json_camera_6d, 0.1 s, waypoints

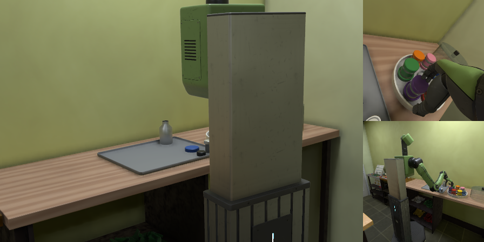R 187 -3 1804, 3 98 21, 32 -21 92, 68, tips 15 5 124, 24 88 125, 6 88 125, -10 40 66. Base. Camera 496, -3 -98 -21
{"arm": {"position": [0.187, -0.003, 1.804], "rotation": [-0.946, -0.037, 0.323, 0.323, -0.206, 0.924], "gripper": 0.068, "thumb": [0.015, 0.005, 0.124], "index": [0.024, 0.088, 0.125], "middle": [0.006, 0.088, 0.125], "ring": [-0.010, 0.040, 0.066]}, "base": [0.000, 0.000, 0.000]}

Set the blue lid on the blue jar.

{"arm": {"position": [0.168, 0.000, 1.801], "rotation": [-0.970, -0.020, 0.243, 0.242, -0.209, 0.947], "gripper": 0.068, "thumb": [0.015, 0.005, 0.124], "index": [0.024, 0.088, 0.125], "middle": [0.006, 0.088, 0.125], "ring": [-0.010, 0.040, 0.066]}, "base": [0.000, 0.000, -0.001]}
